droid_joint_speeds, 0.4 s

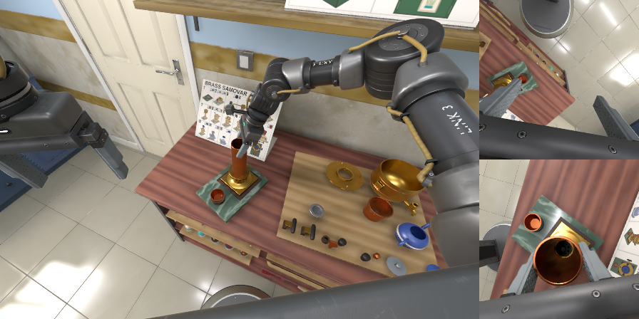R joints 102 16 -121 82 -42 22 -105, 600 -72 1033, 1 37 -93, 100 -3 0, 58. L joints 143 36 -96 138 -72 48 -162, 325 207 1302, 0 0 -100, 0 100 0, 110. Torso joints 844. Camera 127 -10 1536, 64 -9 -77, -13 -99 0

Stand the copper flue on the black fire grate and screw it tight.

[-0.01, 0.00, 0.00, -0.02, 0.00, 0.02, -0.01, 0.33, 0.00, 0.00, -0.01, -0.01, 0.00, 0.00, -0.01, 0.00, 0.000]
